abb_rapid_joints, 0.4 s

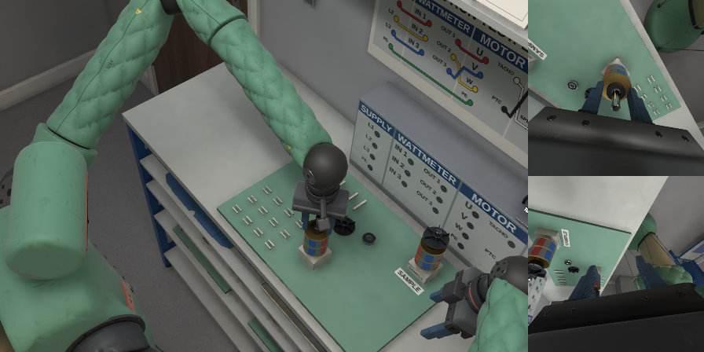R joints -36 112 47 107 136 -94 88, 618 -424 211, -27 37 -89, -81 -59 0, 68. L joints 127 16 -111 114 -60 70 129, 581 -112 141, 0 0 -100, -69 72 0, 42. Torso joints 512. Camera 94 -678 1246, 33 53 -78, 85 -53 0
T_ROB_R: MoveAbsJ [-36.4,111.9,47.0,107.4,135.9,-93.7,88.1], vmax, fine, tool0;
T_ROB_R: g_MoveTo 68.2;
T_ROB_L: MoveAbsJ [127.3,16.4,-110.9,113.9,-59.7,69.5,129.1], vmax, fine, tool0;
T_ROB_L: g_MoveTo 42.2;
Set_torso [511.8];

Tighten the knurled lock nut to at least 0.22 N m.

T_ROB_R: MoveAbsJ [-36.5,111.9,47.0,107.4,135.8,-93.6,88.1], vmax, fine, tool0;
T_ROB_L: MoveAbsJ [133.3,13.8,-117.2,113.7,-53.7,63.9,164.6], vmax, fine, tool0;
